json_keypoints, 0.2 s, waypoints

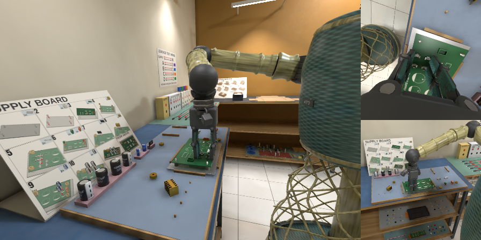R 591 134 63, 0 0 -100, 97 -25 -1, 37. Base. Camera 627 648 300, 7 -97 -24, -100 -6 -5
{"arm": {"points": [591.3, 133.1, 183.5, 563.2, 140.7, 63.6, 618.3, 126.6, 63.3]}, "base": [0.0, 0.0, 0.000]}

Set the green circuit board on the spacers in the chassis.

{"arm": {"points": [591.0, 133.6, 180.2, 565.0, 140.4, 60.3, 616.3, 127.3, 60.2]}, "base": [-0.1, 0.0, 0.000]}
